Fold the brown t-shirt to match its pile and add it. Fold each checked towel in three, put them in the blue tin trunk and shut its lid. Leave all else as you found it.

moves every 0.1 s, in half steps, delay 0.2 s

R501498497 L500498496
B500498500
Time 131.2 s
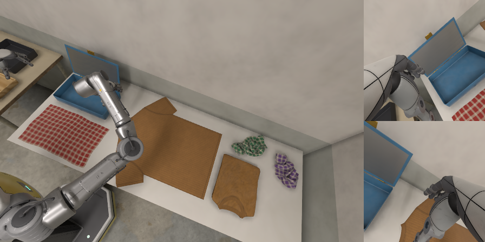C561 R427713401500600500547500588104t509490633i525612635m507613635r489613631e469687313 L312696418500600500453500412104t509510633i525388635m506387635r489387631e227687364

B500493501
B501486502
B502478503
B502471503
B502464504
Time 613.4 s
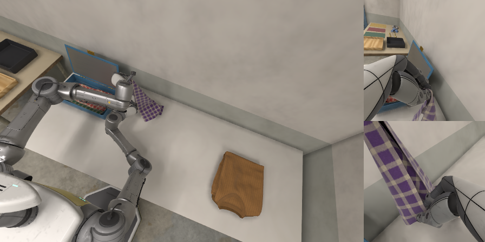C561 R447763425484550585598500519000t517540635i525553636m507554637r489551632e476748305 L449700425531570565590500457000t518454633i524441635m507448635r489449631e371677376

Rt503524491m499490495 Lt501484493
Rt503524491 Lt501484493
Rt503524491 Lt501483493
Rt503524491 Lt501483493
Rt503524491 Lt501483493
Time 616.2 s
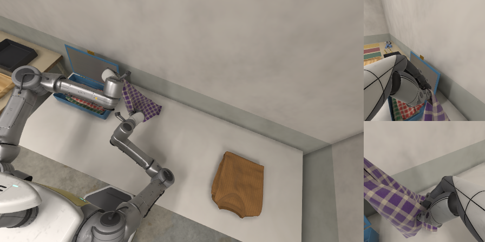C561 R459740393463568564587500550000t517542635i526553635m507555637r489551632e508746291 L439692418522583552580515442000t518454633i524441635m507448635r489449631e362662376

R525450462490482494500t503523491 L482482473496506509500t501483493e486470494
R525450462490482494500t503523491 L482482473495508507500t501484494e485466492
R525448462492484493500t503523491 L482482473494508505500t501484494e481458490
R525446462492484493500t503523491 L481482472496508505500t501484493e479452486
R524446463492484493500t503523491 L480482470495508503500t501484494e478452484
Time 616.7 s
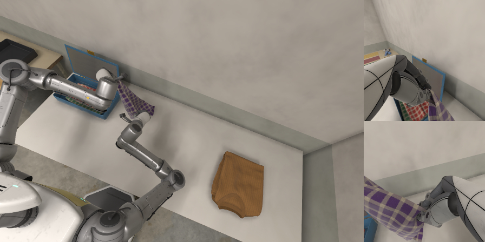C561 R467728383458574552578500563000t517542635i526553635m507555637r489551632e521737288 L434688412518587547574519436000t518454633i524441635m507447635r489449631e357652374

R524444463492484493500t503523491 L479482468495508503500t501484494e477452482
R522442464494482492500t503523491 L479482468493508504500t501484494e478452480
R520442465494482492500t503523491 L480482465492508502500t501484493e477452478
R518440466492484493500t503523491 L482482464494508501500t501484493e476452476
R515440468492484493500t503523491 L481482463494510501500t501484493e478454475
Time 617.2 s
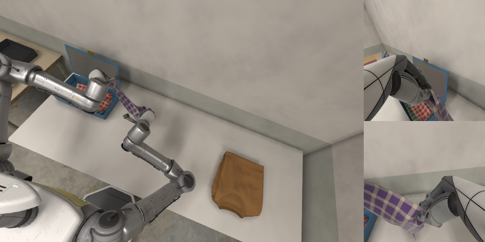C561 R473714373456580541567499574000t517542635i526553635m507555637r489551632e533725286 L429684404519589541568518429000t518454633i524441635m507447636r489449631e350639369

R511440469494482492500t503523491 L481482463493510504500t501484493e479454473
R509440470493484490500t503523491 L481482463493510504500t501484493e479464477
R505440470493484490500t503523491 L482484462495510503500t501484493e478480484
R503438471494484489500t503523491 L483484459494510501500t501484493e477488490
R503438471494482489500t503523491e520436499 L482484457494510501500t501484493
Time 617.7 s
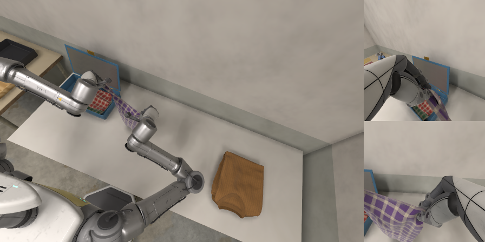C561 R477698365457586529556500583000t517542635i526553635m507555637r489551632e540711285 L425680394521592535561516423000t518454633i524441635m507447635r489449631e344626362

R501436472494482489500t503523491e528416488 L481484458494512501500t501484493
R501436472494484489500t503523491e520418492 L479484455495512503500t501484494
R500434473494484489500t503523491e511428499 L478482453493512504500t501484494
R498434474494484489500t503523491e512420492 L481484454492512502500t501484493
R498452483496488493500t503523491e511434487 L485490467494508501500t501484493
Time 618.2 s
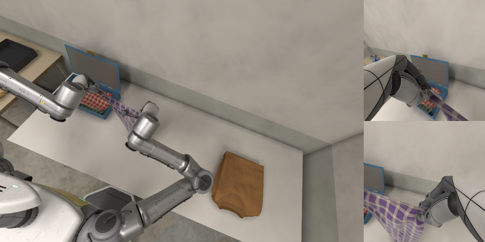C561 R478683357462591518542499591000t517542635i526553635m507555637r489551632e546692284 L421676382523593528553513416000t518454633i524441635m507447635r489449631e336622358

R498476492t503523491 L492494484498504501500t501484493
Rt503523491 Lt501484493
Rt503523491 Lt501484493
Rt503523491 Lt501483493
Rt503523491 Lt501483494
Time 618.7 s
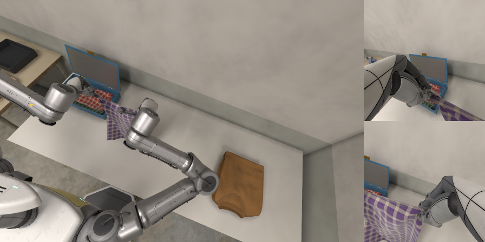C561 R478675354465593514536500593000t517542635i526553635m507555637r489551632e547679283 L419675377523594524548510413000t518454633i524441635m507447635r489449631e332621356

Rt503523491 Lt501483494
Rt503523491 Lt501484493
Rt503523491 Lt501483493i499510496
Rt503523491 Lt501483493
Rt503523491 Lt501483493
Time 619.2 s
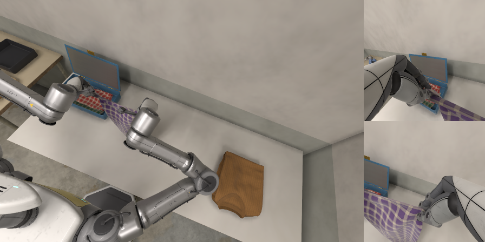C561 R478675354465593514536500593000t517542635i526553635m507555637r489551632e547679283 L419675377523594524548510413000t518454633i524441635m507447636r489449631e332621356

Rt503523491 Lt501483493
Rt503523491 Lt501483493
Rt503523491 Lt501483493
Rt503523491 Lt501483493
Rt503523491 Lt501483493
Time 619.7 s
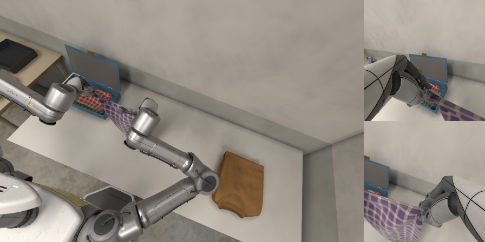C561 R478675354465593514536500593000t517542635i526553635m507555637r489551632e547679283 L419675377523594524548510413000t518454633i525442635m507447636r489449631e332621356

Rt503523491 Lt501483493
Rt503523491 Lt501483493
Rt503523491 Lt501483493
Rt503523491 Lt501483493
Rt503523491 Lt501483493
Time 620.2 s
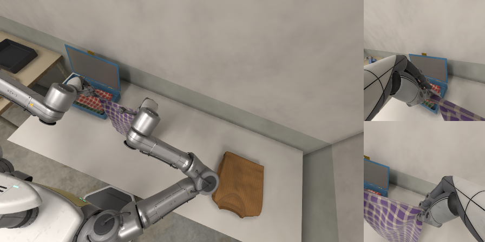C561 R478675354465593514536500593000t517542635i526553635m507555637r489551632e547679283 L419675377523594524548510413000t518454633i525442635m507447636r489449631e332621356

Rt503523491 Lt501483493
Rt503523491 Lt501483493
Rt503523491 Lt501483493
Rt503523491 Lt501483493
Rt503523491 Lt501483493
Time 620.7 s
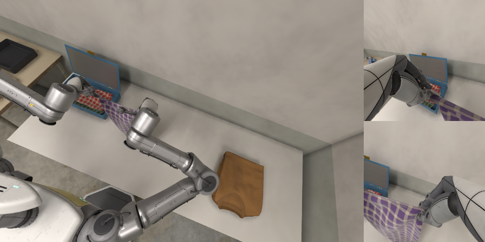C561 R478675354465593514536500593000t517542635i526553635m507555637r489551632e547679283 L419675377523594524548510413000t518454633i525442635m507447636r489449631e332621356

Rt503523491 Lt501483493
Rt503523491 Lt501483493
Rt503523491 Lt501483493
Rt503523491 Lt501483493
Rt503523491 Lt501483493
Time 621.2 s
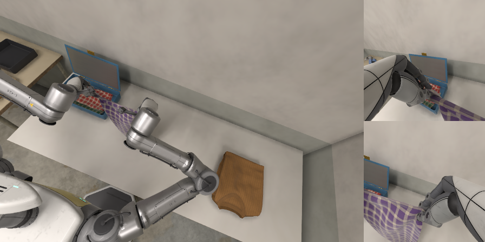C561 R478675354465593514536500593000t517542635i526553635m507555637r489551632e547679283 L419675377523594524548510413000t518454633i525442635m507447636r489449631e332621356

Rt503523491 Lt501483493
Rt503523491 Lt501483493
Rt503523491 Lt501483493
Rt503523491 Lt501483493
Rt503523491 Lt501483493
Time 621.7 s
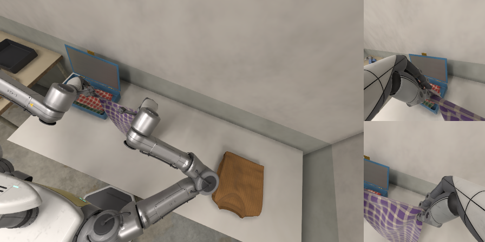C561 R478675354465593514536500593000t517542635i526553635m507555637r489551632e547679283 L419675377523594524548510413000t518454633i525442635m507447636r489449631e332621356

Rt503523491 Lt501483493
Rt503523491 Lt501483493
Rt503523491 Lt501483493
Rt503523491 Lt501483493
Rt503523491 Lt501483493
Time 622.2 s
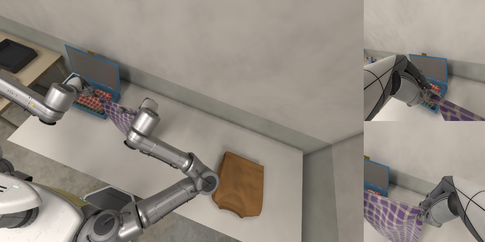C561 R478675354465593514536500593000t517542635i526553635m507555637r489551632e547679283 L419675377523594524548510413000t518454633i525442635m507447636r489449631e332621356

Rt503523491 Lt501483493
Rt503523491 Lt501483493
Rt503523491 Lt501483493
Rt503523491 Lt501483493
Rt503523491 Lt501483493
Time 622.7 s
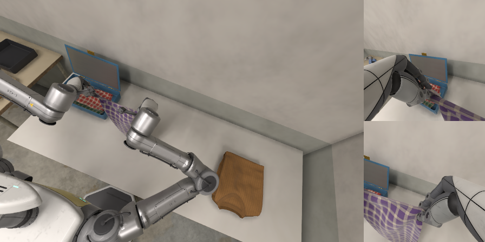C561 R478675354465593514536500593000t517542635i526553635m507555637r489551632e547679283 L419675377523594524548510413000t518454633i525442635m507447636r489449631e332621356

Rt503523491 Lt501483493
R500502500t503523491 L496502502498498501500t501483493
R504510507497500495500t503523491 L500510509494496501500t501483493
R506518512495500491500t503523491 L502518517489494501500t501483493
R508520520498500492500t503523491 L505520522489492501500t501483493
R507518523499502494500t503523491 L505518527492490502500t501483493
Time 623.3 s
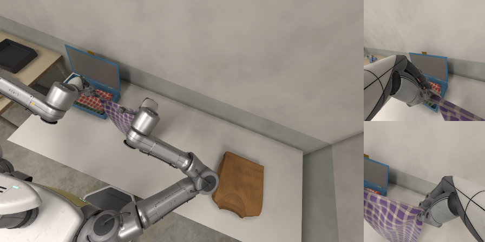C561 R478676355468594512536500593000t517542635i526553636m507555637r489551632e547679283 L419676377523595521549508413000t518454633i525442635m507447636r489449631e333621356

R511518526t503523491 L508516528496490500500t501483493
R513514529t503523491 L508516529497492499500t501483493
R513514534t503523491 L511514535499492498500t501483493
R515514537t503523491 L511512539499492498500t501483493
R516514539t503523491 L511514539499492498500t501483493
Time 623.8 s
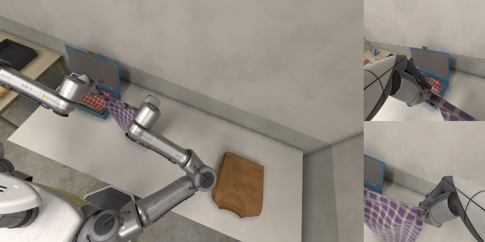C561 R481681362471595511536500593000t517542635i526553636m507555637r489551632e546681286 L422681385521596517555502417000t518454633i525442635m507447636r489449631e336624359

R515516537t503523491 L511516539500492500500t501483493e523510513
R514518536502500499500t503523491 L510516537502492499500t501483493
R515520533t503523491 L510518533501492497500t501483493
R514522531t503523491 L509522531501492497500t501483493
R512522532504502498500t503523491 L510522533504494498500t501483493
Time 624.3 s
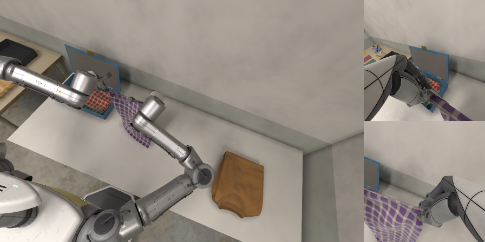C561 R485685372471595511536500593000t517542635i526553636m507555637r489551632e544684288 L426685395521596518561501421000t518454633i525442635m507447636r489449631e341627362

R511526530506504499500t503523491 L509524534504494498500t501483493
R513528529506502499500t503523491 L508528532504492498500t501483493
R512530528505502497500t503523491 L508528529505492497500t501483493
R511526526505502497500t503523491 L507526526505494497500t501483493
R506516515t503523491 L504516516t501483493
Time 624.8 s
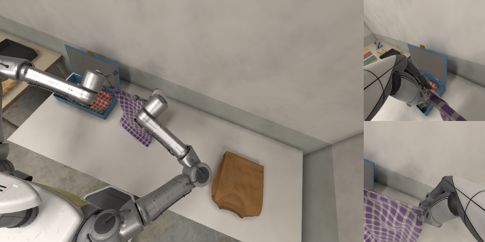C561 R488691381472595514536497593000t517542635i526553636m507555637r489551632e543689290 L429691403522595520566501425000t518454633i525442635m507447636r489449631e346632366

R502506504t503523491 L498506505t501483493
Rt503523491 Lt501483493
Rt503523491 Lt501483493
Rt503523491 Lt501483493
Rt503523491 Lt501483493
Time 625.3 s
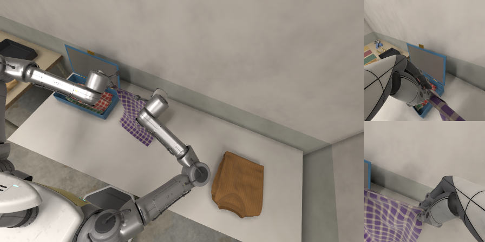C561 R489694383473595516537495593000t517542635i526553635m507555637r489551632e542691290 L430694406523595522567501426000t518454633i525442635m507447636r489449631e348635367

Rt503523491 Lt501483493
Rt503523491 Lt501483493
Rt503523491 Lt501483493
Rt503523491 Lt501483493
Rt503523491 Lt501483493
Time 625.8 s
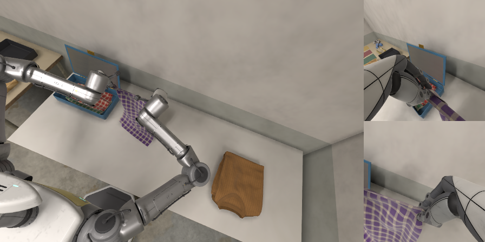C561 R489694383473595516537495593000t517542635i526553635m507555637r489551632e542691290 L430694406523595522567501426000t518454633i525442635m507447636r489449631e348635367

Rt503523491 Lt501483493
Rt503523491 Lt501483493
Rt503523491 Lt501483493
Rt503523491 Lt501483493
Rt503523491 Lt501483493
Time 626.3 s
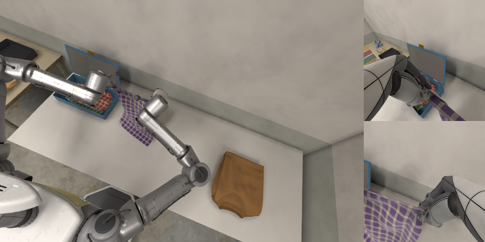C561 R489694383473595516537495593000t517542635i526553635m507555637r489551632e542691290 L430694406523595522567501426000t518454633i525442635m507447636r489449631e348635367

Rt503523491 Lt501483493
Rt503523491 Lt501483493
Rt503523491 Lt501483493
Rt503523491 Lt501483493
Rt503523491 Lt501483493
Rt503523491 Lt501483493
R501488497t503523491 L496488497500500500500t501483493
R499470494t503523491 L495470494498502501500t501483493
R495456491t503523491 L493456490496502502500t501483493
R494454488498500501500t503523491 L493456486496504502500t501483493e498476488
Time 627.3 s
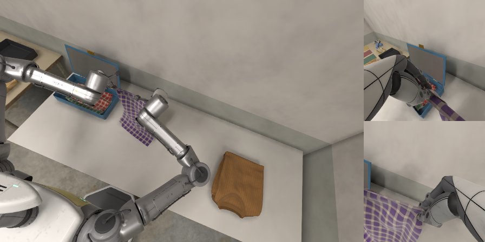C561 R489693383473595516537495593000t517542635i526553635m507555637r489551632e542691290 L430693406523595522567501426000t518454633i525442635m507447636r489449631e348634367

R494456485t503523491 L492460484497504504500t501483493
R494460485t503523491 L491464482497504504500t501483493
R493464481498500501500t503523491 L489466479495502503500t501483493
R492466480496500502500t503523491 L487468475493502504500t501483493
R491466473t503523491 L486470469493504504500t501483493
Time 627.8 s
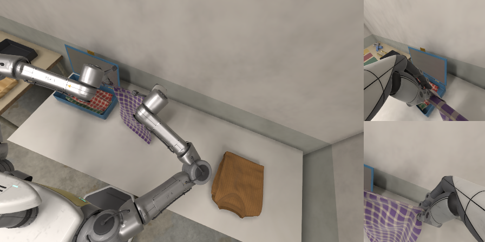C561 R488682380473595515537496593000t517542635i526553635m507555637r489551632e542684292 L429683402522596518564500423000t518454633i525442635m507447636r489449631e346628364

R488466468496498502500t503523491 L483472464491504505500t501483493
R486470464494498501500t503523491 L482474460491502505500t501483493
R485472463494498501500t503523491 L481476458491502505500t501483493e492476484
R487478462496498502500t503523491 L482482457491504505500t501483493e492466475
R487482462496498502500t503523491 L482486457491504505500t501483493e493470477
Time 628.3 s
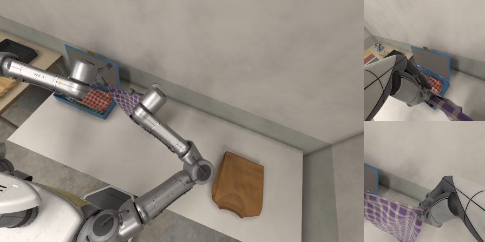C561 R485674373471595511536500593000t517542635i526553635m507555637r489551632e542678292 L425676394519597511562497422000t518454633i525442635m507447636r489449631e343624360

R487488462495500503500t503523491e507482487 L482492460491504505500t501483493e490482485
R486492464495500503500t503523491e511470478 L482496460493504504500t501483493
R485496467496498502500t503523491e512472476 L482500460493502504500t501483493
R486496464496498502500t503523491 L482500460493502504500t501483493
R486498464496498502500t503523491 L482498460495504503500t501483493
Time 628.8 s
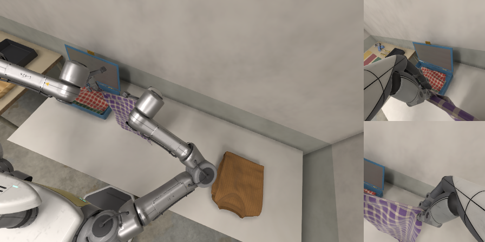C561 R481670364469595507535504594000t517542635i526553636m507555637r489551632e544672288 L421673383516599503559493420000t518454633i525442635m507447636r489449631e339617355

R486498464496500500500t503523491 L482498460495504503500t501483493
R485496467496500500500t503523491 L482500460495504503500t501483493
R485496467496498502500t503523491 L482500462495504503500t501483493
R486498469496498502500t503523491 L482498464495504503500t501483493
R489500470496500502500t503523491 L485498467t501483493
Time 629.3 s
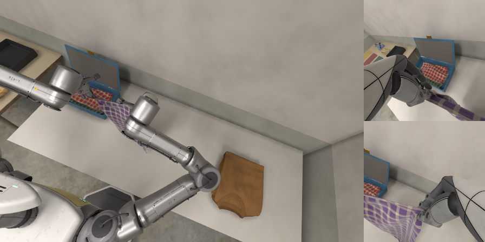C561 R478670355469595504534507594000t517542635i526553636m507555637r489551632e546668284 L417673372515599498557490418000t518454633i525442635m507447636r489449631e335615353

R489498474496500502500t503523491 L486500469496502502500t501483493
R490498476496498502500t503523491e506488486 L487502471495502503500t501483493
R490502476496498502500t503523491e508484480 L486504473t501483493
R491504478496500502500t503523491e508484480 L487504475496502502500t501483493
R492504480496500502500t503523491e507488483 L488506477t501483493
